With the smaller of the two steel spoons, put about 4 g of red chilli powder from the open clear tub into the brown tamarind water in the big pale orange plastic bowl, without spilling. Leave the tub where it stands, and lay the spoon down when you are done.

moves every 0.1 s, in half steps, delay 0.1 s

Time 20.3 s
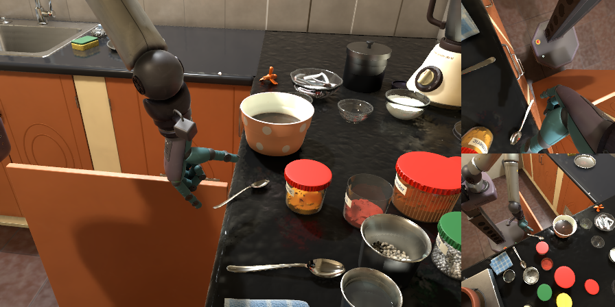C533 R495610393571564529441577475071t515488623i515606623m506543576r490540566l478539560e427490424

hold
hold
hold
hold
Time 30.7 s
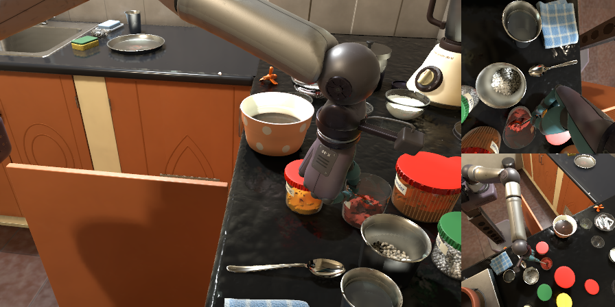C533 R552600373556567550443574465000t516538625i518550625m506545563r490543556l478542551e464515399

R483504481533504480500
R483502481533502478500
R485496483533502478500
R483492485533502476500
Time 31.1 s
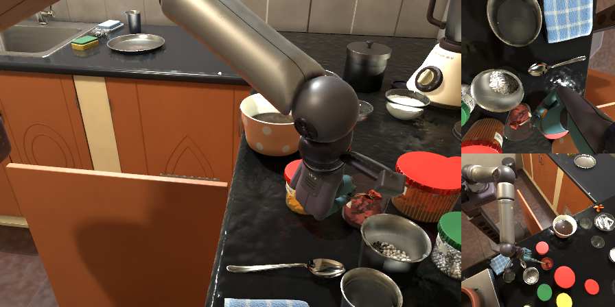C533 R550600370564548560452586483000t516538625i517550625m506545563r490543556l478542551e464509392

R485488485530500474500
R483486487526500472500
R485480487524500474500
R483476487521500477500
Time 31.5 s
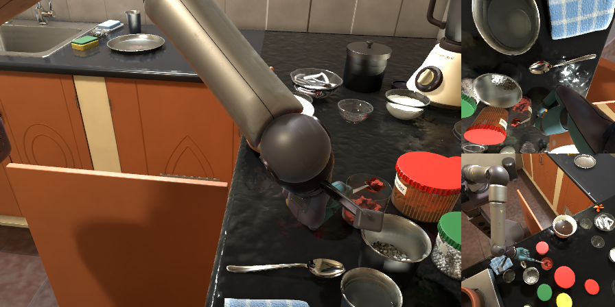C533 R548597368570526566466594499000t517538625i517550625m506545563r490543556l478542551e465505384

R485472487517498483500
R489478491511498489500t502514495
hold
R496496500502500498500
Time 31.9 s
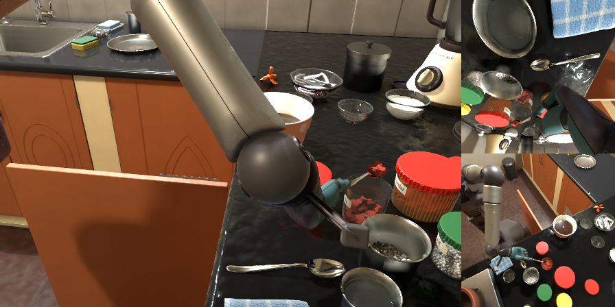C533 R546592366572512569475597508000t516538625i517550625m506545563r490543556l478542551e465502379

hold
hold
hold
hold
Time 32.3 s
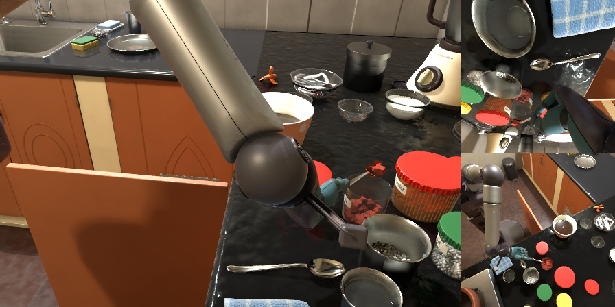C533 R546592366572512568476597509000t516538625i517550625m506545563r490543556l478542551e465502379

hold
hold
hold
hold
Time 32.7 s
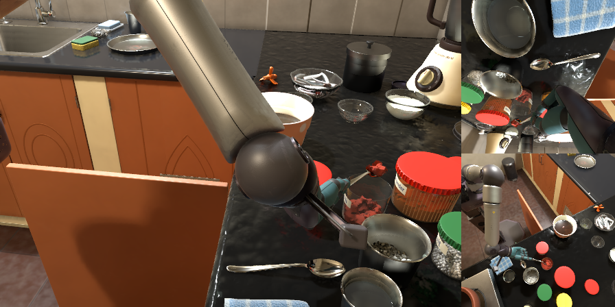C533 R546592366572512568476597509000t516538625i517550625m506545563r490543556l478542551e465502379

hold
hold
Rt501514495
R496498506500500494500
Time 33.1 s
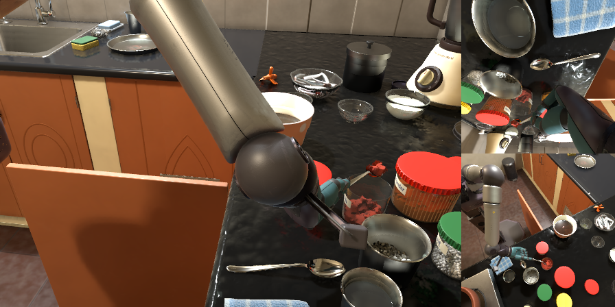C533 R546592366572512568476597509000t516538625i517550625m506545563r490543556l478542551e465502379

R493498520499500480500
R486496539498502470500
R479494553498502470500
R470492564498502476500
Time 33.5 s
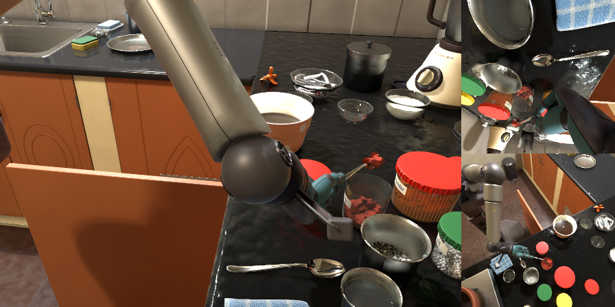C533 R545592369573505568485599508000t516538625i517550625m506545563r490543556l478542551e464500380

R459494573
R447494580502500494500
R439494584
R435494582502500498500
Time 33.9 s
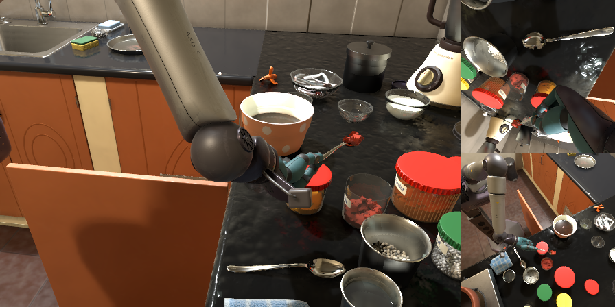C533 R537591384574498568496600508000t516538625i517550625m506545563r490543556l478542551e460496388

R435496582
R437496582e460468539
R443498580
R451498577
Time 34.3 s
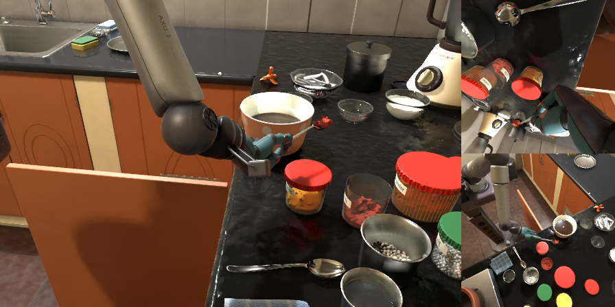C533 R526590399574497568496600508000t516538625i517550625m506545563r490543556l478542551e453490396

R455498575500498500500
R459498575
R461500575500498502500
R463502573498498502500
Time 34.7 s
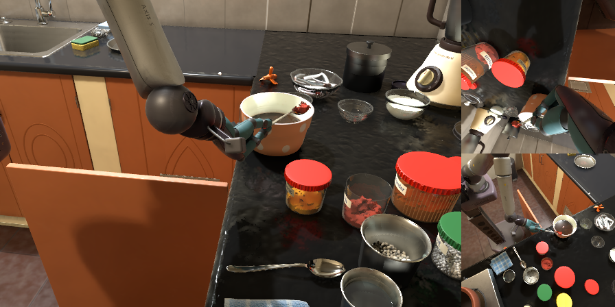C533 R519590412573497568496600508000t516538625i517550625m506545563r490543556l478542551e446487402

R463502575
R465502574498498502500
R469502576498498502500
R474502566498498502500e469492522
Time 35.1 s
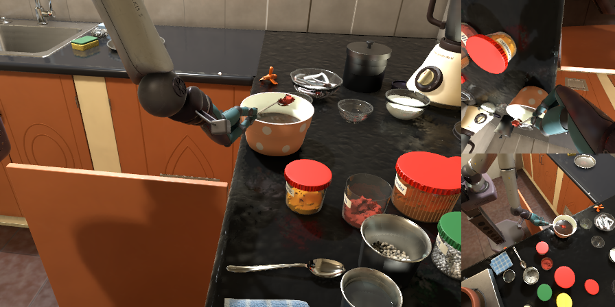C533 R513591426572499569495600507000t516538625i517550625m506545563r490543556l478542551e440485409

R483502541
R491500517
hold
hold
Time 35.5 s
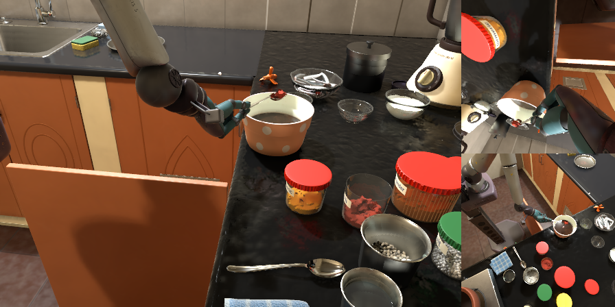C533 R510591433572500569494600506000t516538625i517550625m506545563r490543556l478542551e436484412

hold
hold
hold
hold
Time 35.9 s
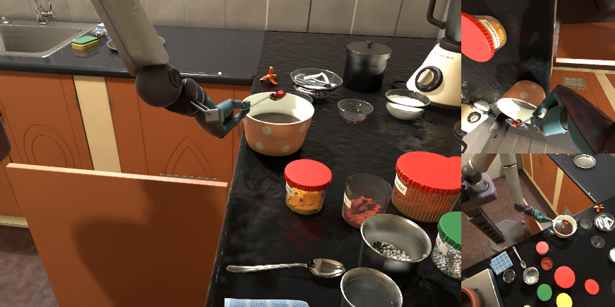C533 R510591433572500569494600506000t516538625i517550625m506545563r490543556l478542551e436484412

hold
hold
Rt500514495
hold
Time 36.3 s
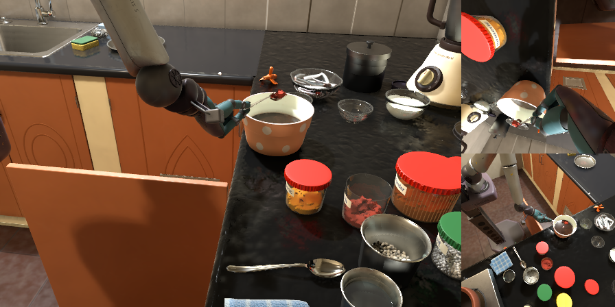C533 R510591433572500569494600506000t516538625i517550625m506545563r490543556l478542551e436484412

hold
hold
hold
hold
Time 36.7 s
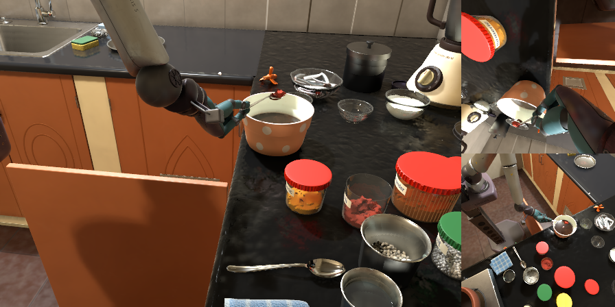C533 R510591433572500569494600506000t514538624i517550625m506545563r490543556l478542551e436484412

hold
hold
hold
R504496500486498501500
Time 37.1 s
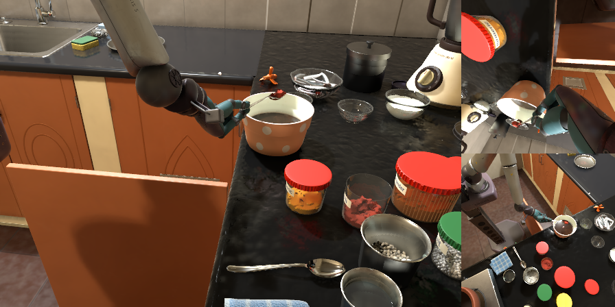C533 R510591433572500569494600506000t514538624i517550625m506545563r490543556l478542551e436484412

R506492502472494502500
R508488503462492500500
R508490501460490499500
R510490503460490497500
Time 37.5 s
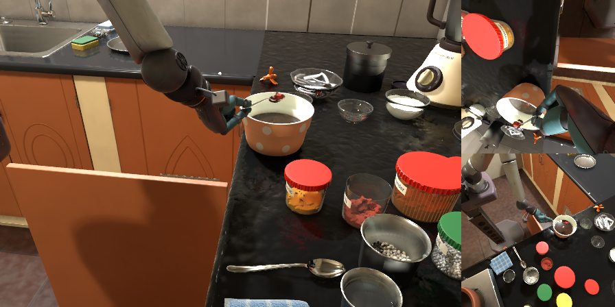C533 R511591434569512571493599490000t514538624i517550625m506545563r490543556l478542551e432481412

R510490503460488497500t502514495
R510488503460488495500
R508490501459488493500e489482487
R508490501461488490500e495484482
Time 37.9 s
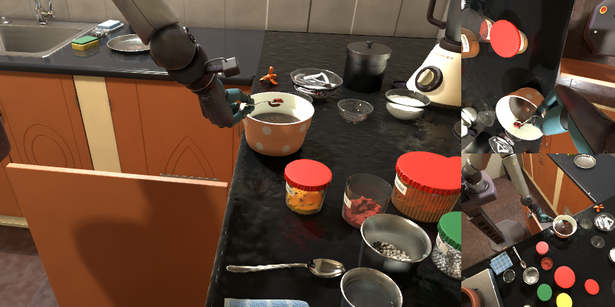C533 R513590435565529571497594465000t514538624i517550625m506545563r490543556l478542551e428478412

R508492501463486490500e504484476
R508490501463486490500e501490484
R508490503465484490500e479504521
R508490503465484488500e454524563
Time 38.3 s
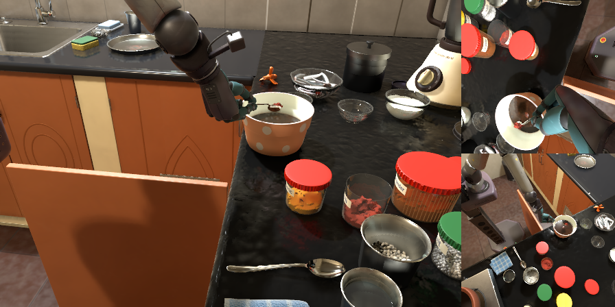C533 R514589435561540568505584446000t514538624i517550625m506545563r490543556l478542551e427475408

R506492504463482488500e437538586
R504492502463482486500e439540580
R504492502465480486500e448538563
R504492500469480484500e461530547
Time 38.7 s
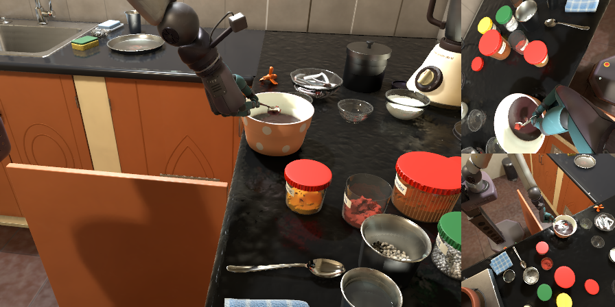C533 R516588436556552564519568429000t514538624i517550625m506545563r490543556l478542551e419480420

R504492500471478482500
R504492500471478480500
R504494500471476480500
R504494502473476480500
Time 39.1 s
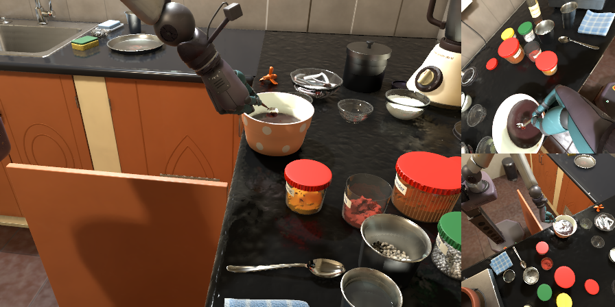C533 R517587436554558562536550421000t514538624i517550625m506545563r490543556l478542551e413484426

R504496500475476480500
R502496498477474479500
R502494498477474479500t503514495
R502494500485482485500
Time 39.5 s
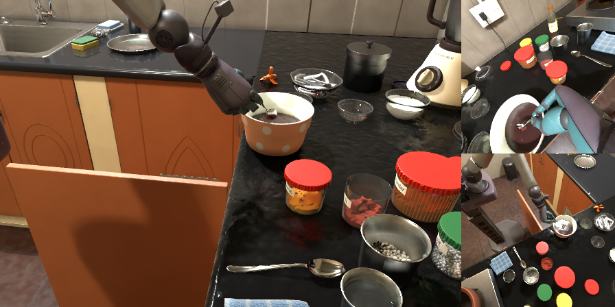C533 R517587437552561560553532422000t514538624i517550625m506545563r490543556l478542551e415483425

hold
hold
R498498498500498498500
hold
